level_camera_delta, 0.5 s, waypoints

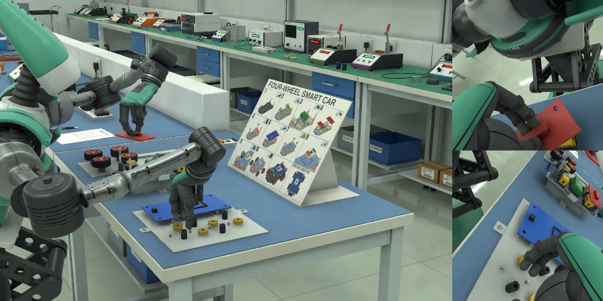R -99 534 1340, 0 100 0, -42 0 91, 37, tips 15 21 125, 24 73 125, 6 73 125, -10 40 66, -22 39 59. L -260 421 1727, 0 100 0, 67 0 74, 7, tips 15 -36 124, 24 -59 125, 6 -58 126, -10 -42 56, -22 -41 51. Base. Camera 583, 0 27 96, 100 1 0

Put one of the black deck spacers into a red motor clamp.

R500500500500500500500t500500500i500500500m500500500r500500500l500500500 L491520462500542500493t501486495i499505498m500507497r500500501l501500501 B500500500
